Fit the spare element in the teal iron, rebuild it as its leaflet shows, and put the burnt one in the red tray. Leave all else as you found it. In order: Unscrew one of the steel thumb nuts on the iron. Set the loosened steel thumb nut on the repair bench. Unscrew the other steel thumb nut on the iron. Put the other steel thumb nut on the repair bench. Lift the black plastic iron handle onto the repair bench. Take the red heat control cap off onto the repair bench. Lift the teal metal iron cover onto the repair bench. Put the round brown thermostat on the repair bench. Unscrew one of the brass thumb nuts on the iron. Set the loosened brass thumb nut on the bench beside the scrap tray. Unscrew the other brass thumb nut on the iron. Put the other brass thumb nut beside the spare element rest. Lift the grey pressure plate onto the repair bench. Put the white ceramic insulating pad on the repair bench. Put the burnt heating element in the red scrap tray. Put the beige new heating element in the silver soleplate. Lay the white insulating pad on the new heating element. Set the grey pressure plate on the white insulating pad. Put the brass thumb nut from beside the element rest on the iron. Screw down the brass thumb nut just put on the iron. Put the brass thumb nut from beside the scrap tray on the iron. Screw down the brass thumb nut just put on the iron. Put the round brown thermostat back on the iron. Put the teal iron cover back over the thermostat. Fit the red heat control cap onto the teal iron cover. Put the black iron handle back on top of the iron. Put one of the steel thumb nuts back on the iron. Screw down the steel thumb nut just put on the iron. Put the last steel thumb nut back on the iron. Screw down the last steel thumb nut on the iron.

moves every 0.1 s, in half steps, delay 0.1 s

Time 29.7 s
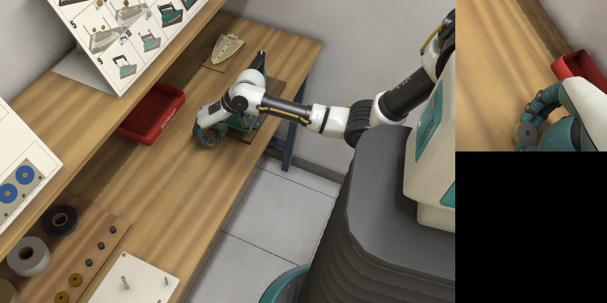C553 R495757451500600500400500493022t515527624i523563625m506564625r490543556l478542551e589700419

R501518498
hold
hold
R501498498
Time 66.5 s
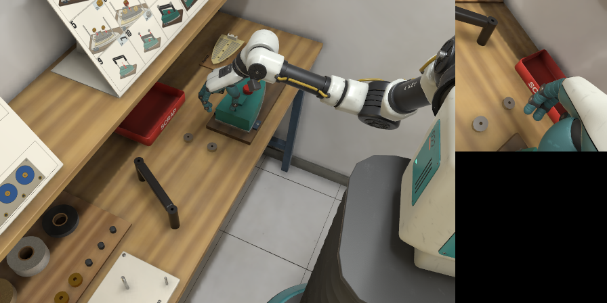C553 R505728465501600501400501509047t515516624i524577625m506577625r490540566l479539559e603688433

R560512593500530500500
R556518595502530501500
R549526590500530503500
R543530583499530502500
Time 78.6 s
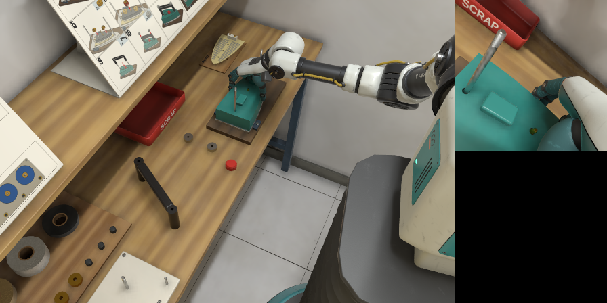C553 R522745494500600500410500544088t515496624i524600625m507597626r490540559l479540554e609684438

R500480497
R500490497r500501498l500501498
hold
hold
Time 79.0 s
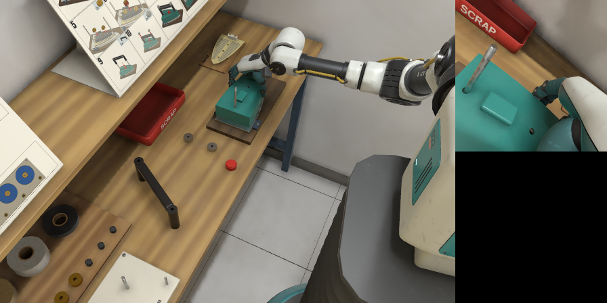C553 R522743494500600500410500544088t515496624i524600625m507597626r490541557l478541551e609683439

R501486498r499502499
R501474498
R501454498
R500440497
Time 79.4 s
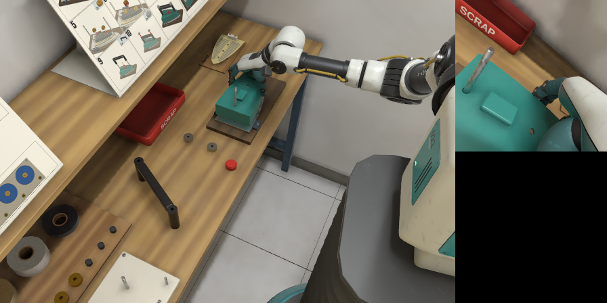C553 R522740494500600500410500544088t515495624i524600625m507597626r490543555l478542551e611681440

R501432496
R499430494t504536500
R501430496
R500430497
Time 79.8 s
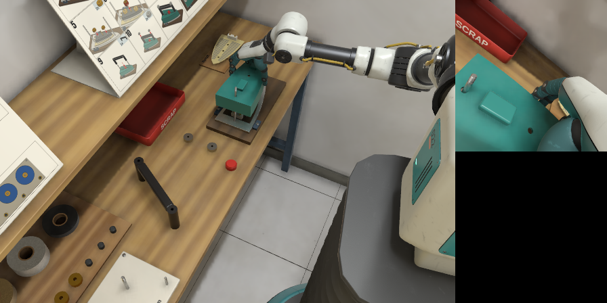C553 R522728494500600500410500544087t514496624i523600625m507597625r490543555l478542551e616674446

R500430497
R498432496
R498434496
R498442496498496499500
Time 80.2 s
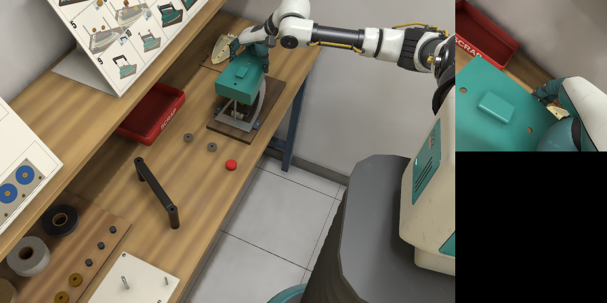C553 R522715494500600500410500544087t516496624i523600625m507597625r490543555l478542551e619665452

R491460486497488500500
R480478470497478500500
R464488448496472502500
R449490428498466503500
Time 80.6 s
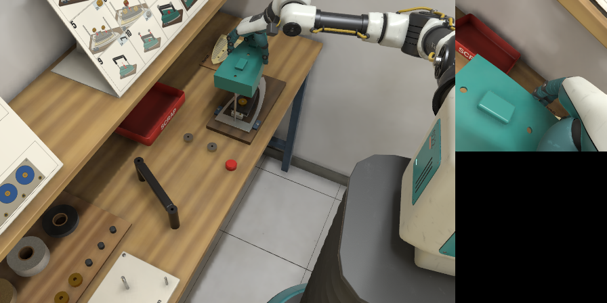C553 R519709491500600499406500534087t516496624i523600625m507597625r490543555l478542551e617664454

R440492417499466502500
R438494413500466500500
R438500413501466498500
R441510415501466498500
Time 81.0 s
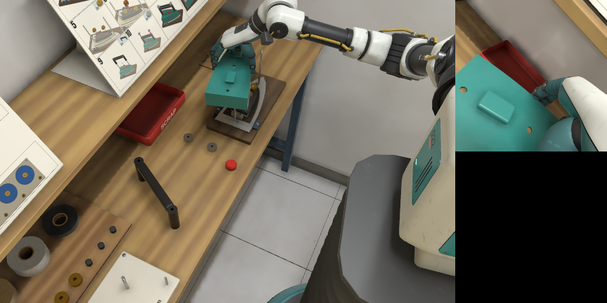C553 R509708477499600498401500515087t516496624i523600625m507597625r490543555l478542551e607674447

R446524416498468499500
R450536417497470500500
R458548420499472502500
R463556424500472503500
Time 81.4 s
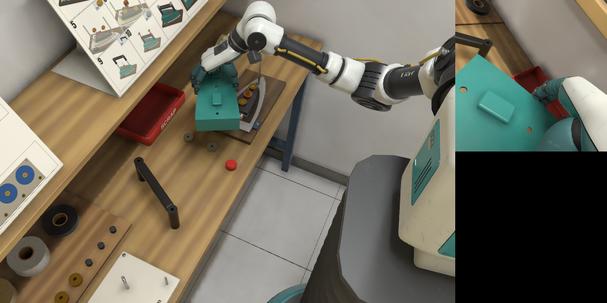C553 R497714458501600497401500490087t516496624i523600625m507597625r490543555l478542551e589688431

R466562426500472500500
R466562426500474500500
R467562427500474500500
R467564427499474502500
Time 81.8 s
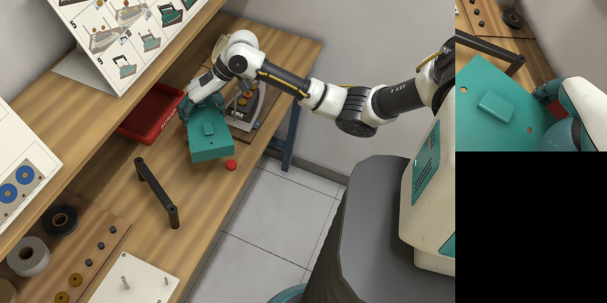C553 R489727444501600497404500471087t516496624i523600625m507597625r490543555l478542551e580693418

R466566429499472502500
R469566431500472500500
R475570441502472501500
R482570454502474501500
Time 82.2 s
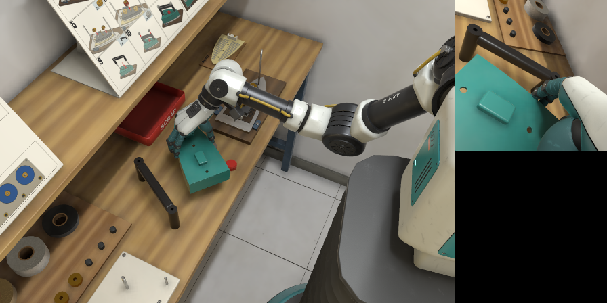C553 R483742430502600497412500453087t516496624i523600625m507597625r490543555l478542551e571694408

R489560474
R496544489500494500500
R501522498
hold
